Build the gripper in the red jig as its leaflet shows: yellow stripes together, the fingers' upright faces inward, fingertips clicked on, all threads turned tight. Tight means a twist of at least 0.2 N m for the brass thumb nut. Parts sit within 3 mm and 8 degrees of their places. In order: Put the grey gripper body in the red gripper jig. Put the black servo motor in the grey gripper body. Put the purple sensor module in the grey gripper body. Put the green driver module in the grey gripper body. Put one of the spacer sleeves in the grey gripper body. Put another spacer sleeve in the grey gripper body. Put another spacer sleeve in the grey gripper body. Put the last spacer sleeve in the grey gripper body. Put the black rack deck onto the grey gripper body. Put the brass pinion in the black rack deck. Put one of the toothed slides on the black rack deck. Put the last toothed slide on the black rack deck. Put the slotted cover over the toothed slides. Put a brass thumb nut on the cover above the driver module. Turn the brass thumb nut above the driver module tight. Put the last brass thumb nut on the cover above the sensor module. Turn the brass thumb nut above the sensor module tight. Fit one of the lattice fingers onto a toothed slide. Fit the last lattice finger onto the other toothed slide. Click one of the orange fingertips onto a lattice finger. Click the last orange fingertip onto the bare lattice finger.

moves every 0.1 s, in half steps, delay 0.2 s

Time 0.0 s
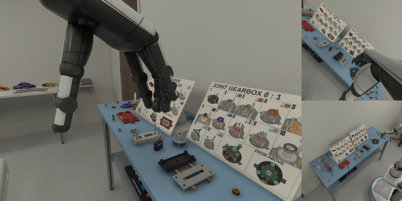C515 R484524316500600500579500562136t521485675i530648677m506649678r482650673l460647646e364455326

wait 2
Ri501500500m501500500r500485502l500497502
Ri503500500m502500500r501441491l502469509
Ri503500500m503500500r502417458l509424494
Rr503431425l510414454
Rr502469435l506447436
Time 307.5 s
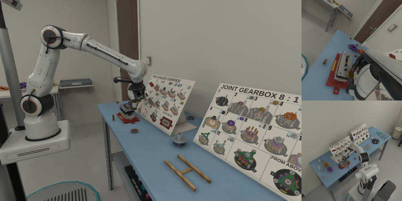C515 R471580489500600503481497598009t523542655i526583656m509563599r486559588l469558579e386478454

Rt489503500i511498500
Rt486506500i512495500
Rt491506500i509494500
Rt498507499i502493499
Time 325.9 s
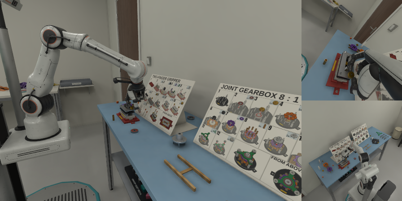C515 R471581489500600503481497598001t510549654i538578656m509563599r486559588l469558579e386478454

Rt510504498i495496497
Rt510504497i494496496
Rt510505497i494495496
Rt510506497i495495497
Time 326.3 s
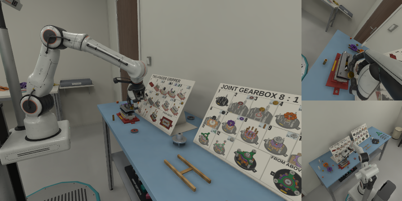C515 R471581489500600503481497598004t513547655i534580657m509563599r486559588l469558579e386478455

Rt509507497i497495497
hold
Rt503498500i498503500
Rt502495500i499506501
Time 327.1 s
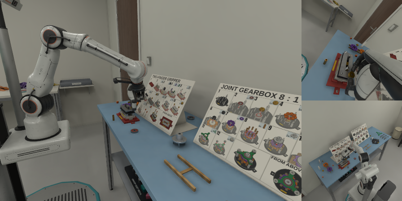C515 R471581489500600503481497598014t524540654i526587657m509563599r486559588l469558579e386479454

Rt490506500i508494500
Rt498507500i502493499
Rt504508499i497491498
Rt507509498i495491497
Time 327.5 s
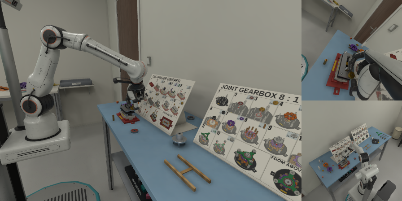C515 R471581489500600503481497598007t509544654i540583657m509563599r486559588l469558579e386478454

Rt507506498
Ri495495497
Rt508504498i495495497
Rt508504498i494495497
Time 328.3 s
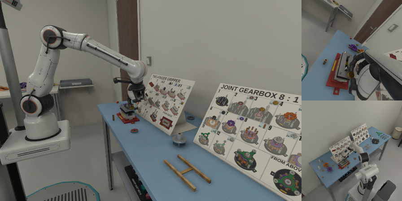C515 R471581489500600503481497598005t516545655i532581656m509563599r486559588l469558579e386478454

Rt508507497
Rt504499500i498502500
R496500499t502496500i500505501
Rt501495500i500505501
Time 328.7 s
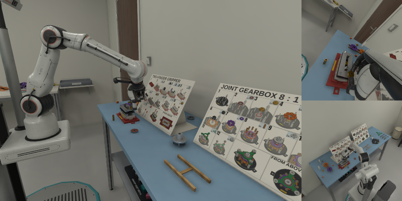C515 R471581489500600503481497598007t522544654i526582656m509563599r486559588l469558579e386479454

Rt497498500i504503500
Rt491501500i509499500
Rt487505500i513496500
Rt488506500i511494500
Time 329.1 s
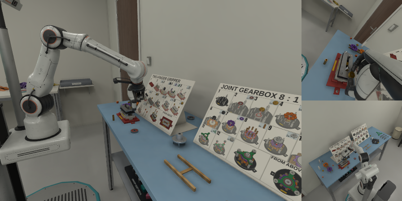C515 R471581489500600503481497598015t523539655i527587657m509563599r486559588l469558579e386478454

Rt495506499i505494499
Rt502508499i498492498
Rt506509498i494491497
Rt507507499
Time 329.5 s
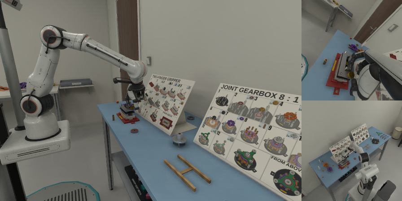C515 R471581489500600503481497598006t509545654i541582657m509563599r486559588l469558579e386478454

hold
Rt507504498i496495497
Rt508504498i495495497
Rt510504498i494495497
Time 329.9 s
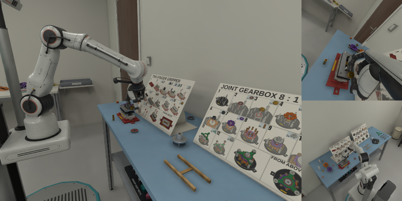C515 R471581489500600503481497598001t511549655i538579657m509563599r486559588l469558579e386478454

Rt510504497i494495496
Rt510505497i494495496
Rt510506497i495495497
hold
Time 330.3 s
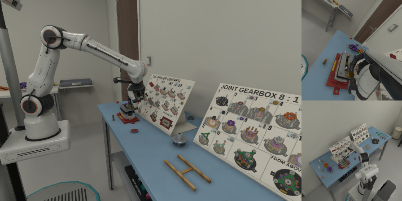C515 R471581489500600503481497598005t516546655i532581657m509563599r486559588l469558579e386478455

Rt504499500i497501500
Rt503497500i499504500
Rt502495500i499506500
Rt499497500i502504500
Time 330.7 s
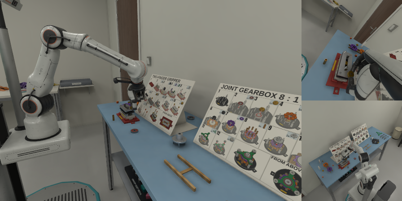C515 R471581489500600503481497598008t522543655i526582656m509563599r486559588l469558579e386479454

Rt493500500i507500500
Rt488503500i512497500
Rt487506500i512494500
Rt492506499i507494499
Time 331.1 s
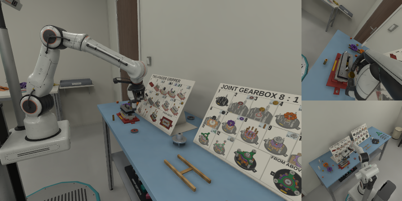C515 R471581489500600503481497598014t519540655i531587657m509563599r486559588l469558579e386478454

Rt499507499i501493499
Rt505509498i496491497
Rt506509498i494491497
Rt506506499i495494498
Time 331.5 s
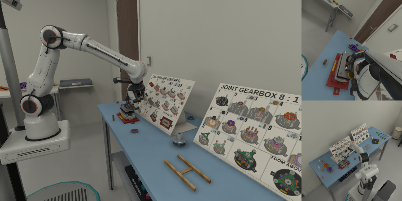C515 R471581489500600503481497598003t510547654i540580656m509563599r486559588l469558579e386478455

Rt507505499
Rt508504498i495495497
Rt509504498
Rt510504497i494496496
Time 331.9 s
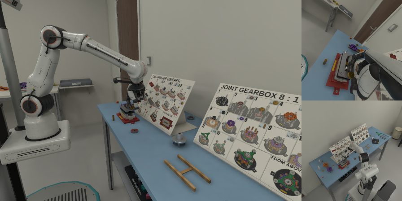C515 R471581489500600503481497598001t511548655i537579657m509563599r486559588l469558579e386478454

Rt510505497i494495496
Rt510506497i494495497
Rt509506497
Rt508507497i498494497
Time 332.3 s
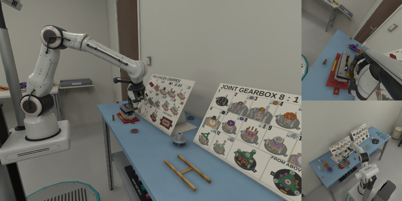C515 R471581489500600503481497598006t517545655i531581656m509563599r486559588l469558579e386479455

Rt504498500i499502500
Rt502496500i499506500
Rt500496500i501506500
Rt495498500i505502500
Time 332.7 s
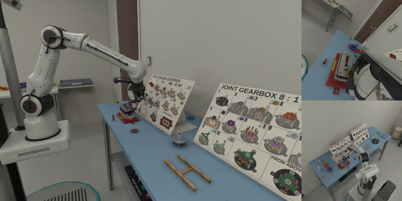C515 R471581489500600503481497598008t523543654i526582656m509563599r486559588l469558579e387479454

Rt490502500i510498500
Rt487505500i513495500
Rt490506500i509494500
Rt496507499i503494499
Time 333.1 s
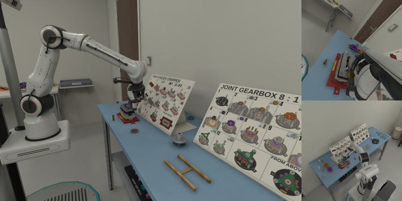C515 R471581489500600503481497598013t516541655i534586656m509563599r486559588l469558579e386478454

Rt502508499i497492498
Rt506509498i495491497
Rt507506499i495493498
hold
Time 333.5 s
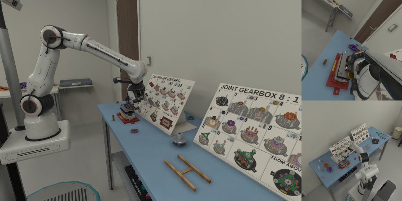C515 R471581489500600503481497598002t510548654i539580656m509563599r486559588l469558579e386478455

Rt507504498i495495497
Rt509504498i495495497
Rt510504497i494496496
Rt510505497i494496496
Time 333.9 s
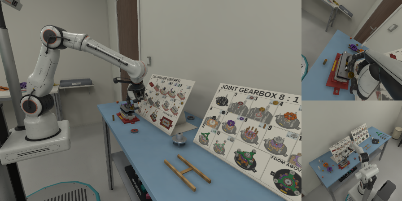C515 R471581489500600503481497598002t511548655i536579657m509563599r486559588l469558579e386478454

Rt510505497i495495497
Rt509506497i496495497
Rt508507498
Rt504499500i498501500
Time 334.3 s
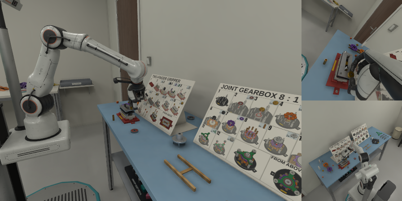C515 R471581489500600503481497598006t518545655i529582656m509563599r486559588l469558579e386479454

Rt502496500i499504501
Rt502495500i500505501
Rt498497499i503504500
Rt492501500i508500500
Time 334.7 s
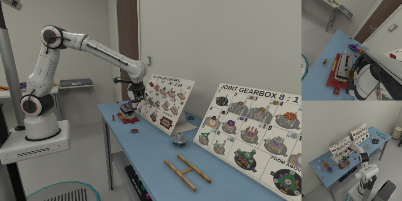C515 R471581489500600503481497598010t523542655i526584656m509563599r486559588l469558579e386479454

Rt487504500i512496500
Rt487506500i511494500
Rt494506499i506494499
Rt500508499i499493498
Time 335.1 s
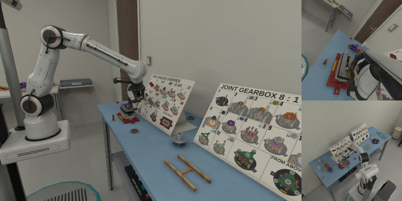C515 R471581489500600503481497598011t513542654i537585657m509563599r486559588l469558579e386478454

Rt505509498i495491497
Rt506509499i494491497
Rt507505499i496494498
Rt508505499i496495498
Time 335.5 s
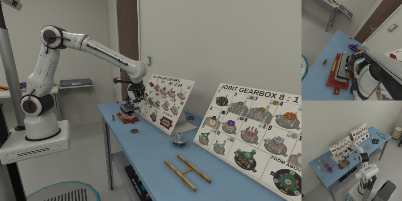C515 R471581489500600503481497598001t510548654i538579656m509563599r486559588l469558579e386478455

Rt508504498i495495497
Rt509504498i494496497
Rt510504497i494496496
Rt511505497i495495496
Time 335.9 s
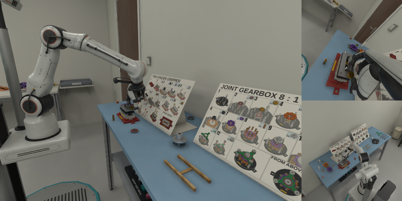C515 R471581489500600503481497598003t512547655i535580657m509563599r486559588l469558579e386478454

Rt510506497i495495497
Rt509507497
hold
Rt503498500i499503500
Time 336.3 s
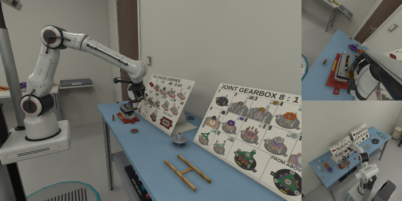C515 R471581489500600503481497598007t519544654i528582656m509563599r486559588l469558579e386479454

Rt502495500i500506500
Rt500495500i501505500
Rt495498500i506502500
Rt489502500i511498500
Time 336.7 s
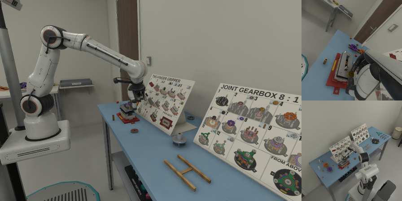C515 R471581489500600503481497598013t524540654i526587656m509563599r486559588l469558579e386479454

Rt486506500i512495500
Rt490507500i508494500
Rt498507499i502493499
R498500499t504508499i497491498
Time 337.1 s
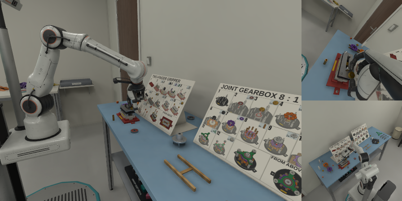C515 R471581489500600503481497598011t513542654i537585656m509563599r486559588l469558579e386478454

Rt506509498i494491497
Rt506506499
Rt507505498
Rt508504498i496495497
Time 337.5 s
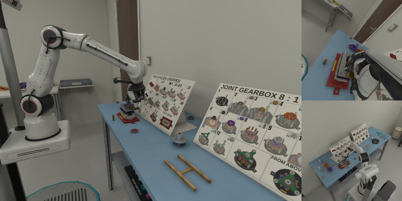C515 R471581489500600503481497598001t510548654i538578656m509563599r486559588l469558579e386478454

Rt509504498i495495497
Rt510504498i494496497
Rt510505498i494496497
Rt511505497i495495497
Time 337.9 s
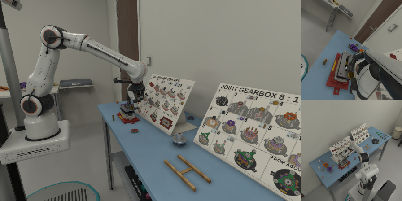C515 R471581489500600503481497598004t513546655i534580657m509563599r486559588l469558579e386479455

Ri496495497
Rt508507497
Rt504499500i498502500
Rt502496500i499505500
